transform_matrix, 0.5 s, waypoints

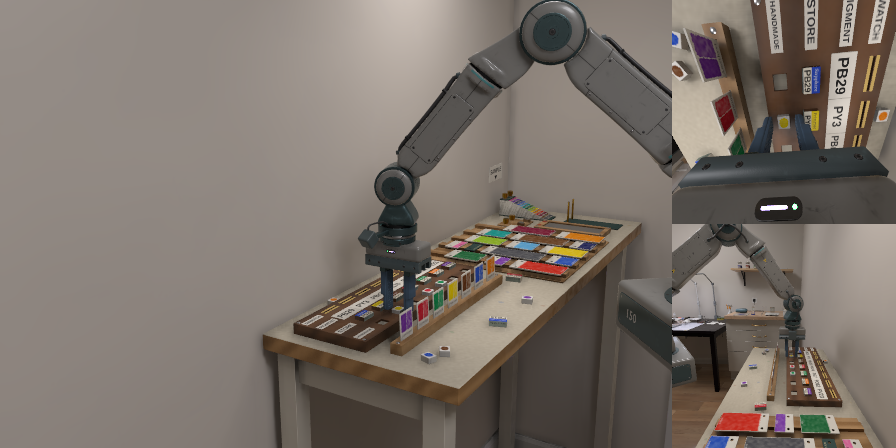R 547 -196 15, 0 0 -100, 77 -64 0, 32. Base. Camera 756 1027 491, -8 -96 -25, -100 9 -2
matrix: 0.643 0.766 -0.005 0.547 0.766 -0.643 0.001 -0.196 -0.002 -0.004 -1.000 0.015; gripper: 0.032
base: 0.000 0.000 0.000

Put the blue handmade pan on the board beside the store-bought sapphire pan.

matrix: 0.669 0.743 -0.005 0.545 0.743 -0.669 0.002 -0.182 -0.002 -0.004 -1.000 0.061
